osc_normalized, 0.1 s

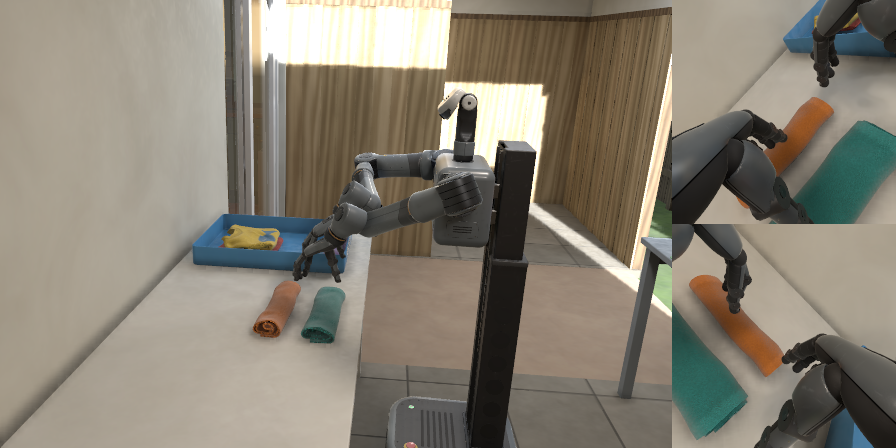R 467 109 937, -5 0 -100, 96 28 -5, 96, tips 17 -11 123, 29 104 124, 6 105 125, -18 105 121. L 458 277 937, -5 0 -100, -97 26 5, 96, tips 17 11 122, 29 -101 125, 6 -105 124, -18 -105 121. Base. Camera 216 1862 1605, 12 -95 -30, -99 -13 3

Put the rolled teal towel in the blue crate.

[-0.027, 0.091, -0.033, 0.006, -0.016, -0.001, -1.00, -0.001, -0.006, -0.002, 0.000, 0.000, 0.000, 0.000, 0.000, 0.000, 0.000, 0.000, 0.000, -0.026, 0.090, -0.035, 0.000, -0.012, -0.001, -1.00, 0.000, 0.000, 0.000, 0.000, 0.000, 0.000, 0.000, 0.000, 0.000, 0.000, 0.000, 0.000, 0.000, 0.000, 0.000]
